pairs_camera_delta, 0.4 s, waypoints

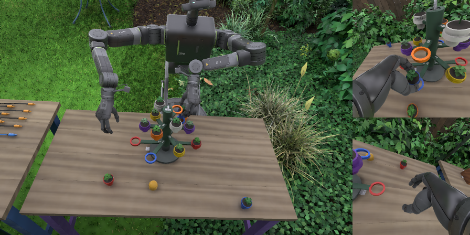R -308 40 1087, 13 71 69, -33 69 -65, 60, tips 15 9 125, 24 84 126, 7 84 126, -10 41 66, -22 39 59. L 33 -37 1134, -45 70 56, -35 -71 61, 41, tips 15 -17 124, 23 -73 125, 6 -73 125, -10 -42 56, -22 -41 51. Base. Camera 998, 7 -67 -74

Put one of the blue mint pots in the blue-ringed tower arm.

R: position x=+1 y=+0 z=+0 rotation rx=+0.0 ry=-0.1 rz=+0.1 grip=+1 index index_x=+0 index_y=+0 index_z=+0 middle middle_x=+0 middle_y=+0 middle_z=+0 ring ring_x=+0 ring_y=+0 ring_z=-1 little little_x=+0 little_y=+0 little_z=+0 | L: position x=-6 y=+8 z=+2 rotation rx=+0.0 ry=+0.0 rz=+0.2 grip=-15 thumb thumb_x=+1 thumb_y=-12 thumb_z=-2 index index_x=-1 index_y=+5 index_z=-1 middle middle_x=+0 middle_y=+7 middle_z=-2 ring ring_x=+0 ring_y=+0 ring_z=+0 little little_x=+0 little_y=+0 little_z=+0 | base forward=+0 left=+0 turn_left=+0.0
